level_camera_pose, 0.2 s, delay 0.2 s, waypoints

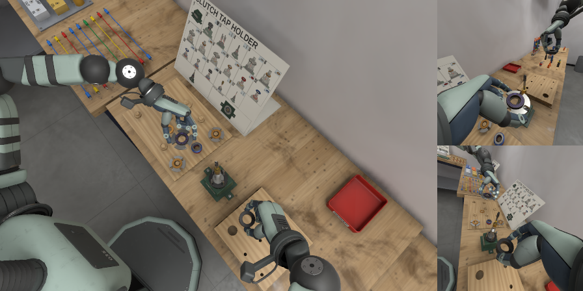R 49 578 61, -44 90 4, 9 0 100, 17, tips 12 20 104, 13 60 105, 5 38 53, -8 37 47. L -113 610 272, 10 71 -70, -99 1 -13, 35, tips 11 -6 104, 12 -71 105, 6 -37 53, -9 -36 47. Base. Camera 847, -3 93 38, 100 3 0
R512644265456590504509500600017t500500500i500500500m500500500r500500500 L472652318510571430401501487035t500500500i500500500m500500500r500500500 B500500500

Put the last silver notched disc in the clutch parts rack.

R512644265456590505509499600002t502520494i503480494 L455666329510570430401501486020t501483498i502516498 B500499500
